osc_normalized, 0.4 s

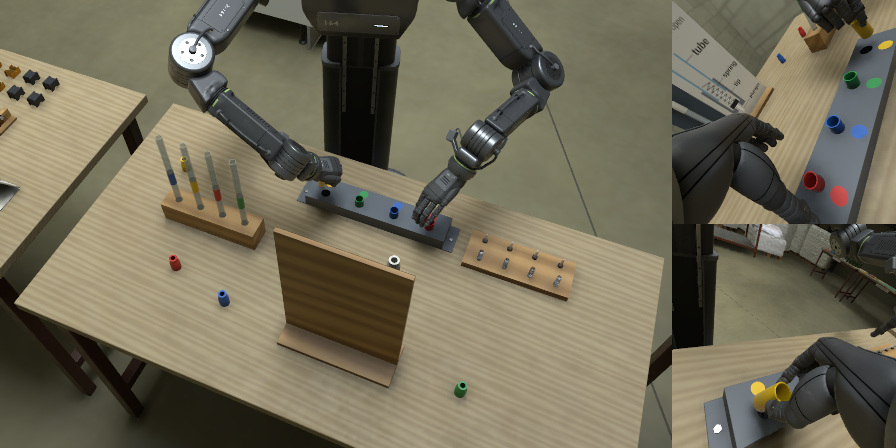R 396 -55 100, -26 -13 -96, -40 92 -2, 9, tips 13 24 104, 13 52 105, 6 38 53, -8 35 47, -18 35 43. L 473 204 112, 0 0 -100, -65 76 0, 81, tips 13 10 103, 18 -89 104, 3 -90 105, -11 -90 102, -24 -88 86. Base. Camera 1362 63 1287, -57 -5 -82, -9 100 0

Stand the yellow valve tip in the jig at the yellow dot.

[0.010, 0.015, -0.055, -0.006, 0.008, 0.051, 1.00, 0.000, 0.000, 0.000, 0.000, 0.000, 0.000, 0.000, 0.000, 0.000, 0.000, 0.000, 0.000, 0.000, 0.000, 0.000, -0.002, -0.001, 0.001, 0.000, 0.000, 0.000, -1.00, 0.000, 0.000, 0.000, 0.000, 0.000, 0.000, 0.000, 0.000, 0.000, 0.000, 0.000, 0.000, 0.000, 0.000, 0.000, 0.000, 0.000, 0.000]
